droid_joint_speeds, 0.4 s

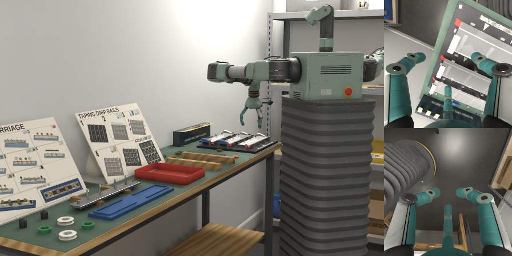R joints 105 53 -119 120 -112 86 -68, 406 -272 118, -6 0 -100, 27 -96 -2, 37, tips 0 -27 146, 23 14 147, -23 13 146. L joints 87 35 -99 104 -127 87 -126, 519 139 93, 14 -7 -99, -98 -16 -13, 99, tips 0 58 147, 49 -29 147, -50 -29 147. Torso joints 436. Base. Camera -2028 1164 505, 95 -25 -16, -26 -97 0

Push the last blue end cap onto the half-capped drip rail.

[0.00, 0.00, 0.00, 0.00, 0.00, 0.00, 0.00, 0.74, 0.000, 0.000, 0.000, 0.000, 0.000, 0.000, 0.000, 0.000, 0.000, -0.36, 0.38, 0.50, 0.16, -0.29, -0.08, 1.39, 0.23, 0.000, 0.000, 0.000, 0.000, 0.000, 0.000, 0.000, 0.000, 0.000, -0.001, 0.000, 0.000, 0.000]
